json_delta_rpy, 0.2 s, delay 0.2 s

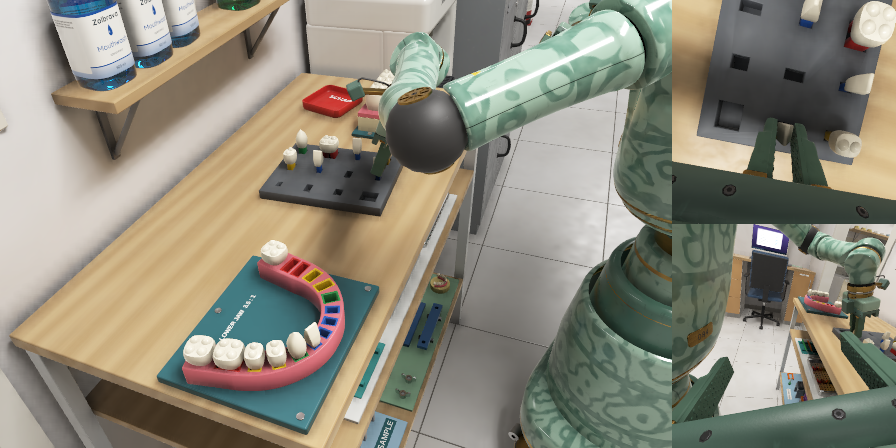R 305 -84 136, -18 98 -10, 89 20 41, 110. L 485 277 48, 31 11 -94, 35 -94 0, 16. Camera -36 970 589, 54 -58 -61, -77 -64 -7

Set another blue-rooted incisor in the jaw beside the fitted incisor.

{"left": {"position": {"x": -8.0, "y": 15.6, "z": 33.9}, "rotation": {"roll": 0.1, "pitch": 0.0, "yaw": 3.7}, "grip": 0.00}}
